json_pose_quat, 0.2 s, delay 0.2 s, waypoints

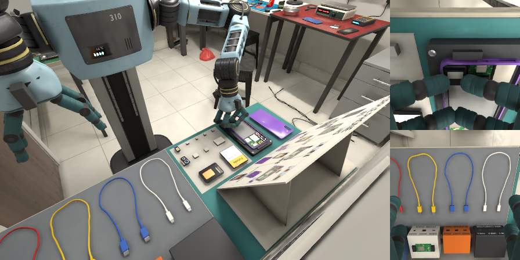R 463 -198 1046, 0 0 -100, 0 100 0, 112, tips 19 -66 131, 19 66 131, -19 66 131, -19 -66 131. L 450 270 783, 27 0 -96, 1 100 0, 9, tips 19 12 109, 19 -12 109, -19 -6 108, -19 6 108. Base. Camera 809 -123 1297, -59 37 -71, 56 83 -3
{"right": {"position": [0.463, -0.198, 1.046], "rotation": [0.001, 0.000, -1.000, 0.000], "gripper": 0.112, "thumb": [0.019, -0.066, 0.131], "index": [0.019, 0.066, 0.131], "middle": [-0.019, 0.066, 0.131], "ring": [-0.019, -0.066, 0.131]}, "left": {"position": [0.450, 0.270, 0.783], "rotation": [0.136, 0.005, 0.991, 0.000], "gripper": 0.009, "thumb": [0.019, 0.012, 0.109], "index": [0.019, -0.012, 0.109], "middle": [-0.019, -0.006, 0.108], "ring": [-0.019, 0.006, 0.108]}, "base": [0.000, 0.000, 0.000]}

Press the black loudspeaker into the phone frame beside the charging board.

{"left": {"rotation": [0.137, 0.001, 0.991, 0.001], "gripper": 0.013, "thumb": [0.019, 0.015, 0.109], "index": [0.019, -0.015, 0.109], "middle": [-0.019, -0.009, 0.109], "ring": [-0.019, 0.009, 0.109]}}
